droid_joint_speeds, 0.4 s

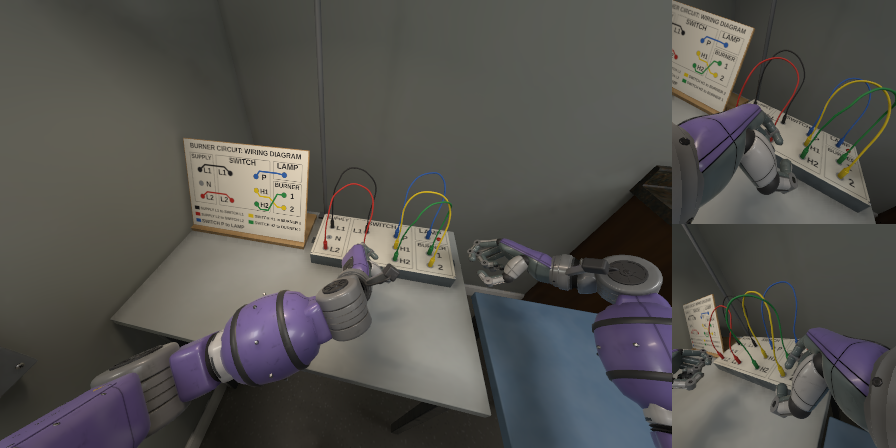R joints 9 36 24 95 89 -72 1, 413 -329 130, 4 78 -62, 100 -4 0, 15, tips 18 26 107, 18 68 108, 6 44 74, -10 41 66. L joints 47 16 -71 111 -11 -70 120, 437 -129 124, 29 -70 -65, -92 -39 0, 14, tips 18 -26 106, 18 -68 108, 7 -43 74, -10 -40 66. Torso joints 510. Base. Head -3 44. Camera 119 -4 569, 72 -4 -69, -5 -100 0

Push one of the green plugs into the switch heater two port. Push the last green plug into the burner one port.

[-0.57, -0.13, 0.42, 0.52, 0.12, -0.07, 0.07, 0.84, 0.000, 0.000, 0.000, 0.000, 0.000, 0.000, 0.000, 0.000, 0.000, 0.000, 0.000, 0.000, -0.11, 0.17, -0.03, 0.43, -0.06, -0.24, -0.02, 0.85, 0.000, 0.000, 0.000, 0.000, 0.000, 0.000, 0.000, 0.000, 0.000, 0.000, 0.000, 0.000, 0.001, 0.000, 0.000, 0.000, 0.00, 0.00]
